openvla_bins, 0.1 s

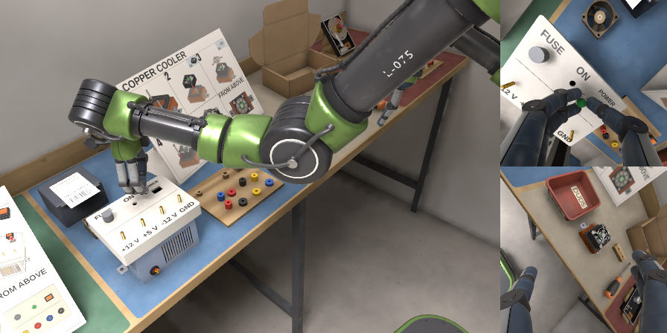R 316 -183 1039, -39 41 83, -25 -91 33, 126, tips 0 -75 146, 12 74 147, -12 74 147. L -235 39 856, 6 81 59, 8 -59 80, 5, tips 0 12 145, 12 -11 146, -12 -10 146. Base. Camera 703, -7 -78 -63

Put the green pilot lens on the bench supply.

128 128 128 128 128 128 255 128 128 128 128 128 128 128 128 128 126 129 127 128 128 128 0 128 128 128 128 128 128 128 128 128 128 128 128
